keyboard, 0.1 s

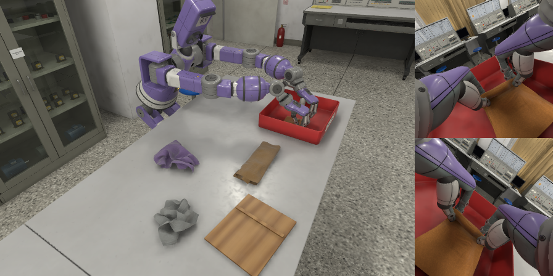R 412 702 1053, 14 99 -3, 89 -14 -43, 1, tips 18 37 124, 22 52 126, 4 53 124, -12 47 121. L 462 703 1125, -5 97 -24, -71 14 69, 0, tips 16 -37 125, 16 -53 126, 4 -51 126, -13 -47 121. Base. Camera 1543, -2 59 81, 100 4 0

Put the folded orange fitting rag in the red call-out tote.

R> d4 f2 s3 x1 L> d3 f3 s2
